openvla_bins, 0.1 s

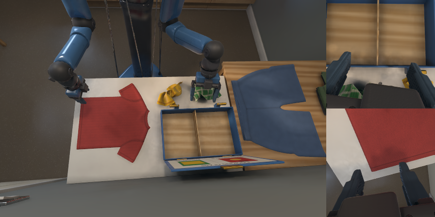R -389 -65 815, -7 31 95, -6 95 -32, 60. L 186 -49 773, -3 77 64, -100 -7 4, 94. Base. Camera 947, 7 -31 -95

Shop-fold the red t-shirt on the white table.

125 127 127 129 127 123 163 128 128 128 128 128 128 255 128 128 128
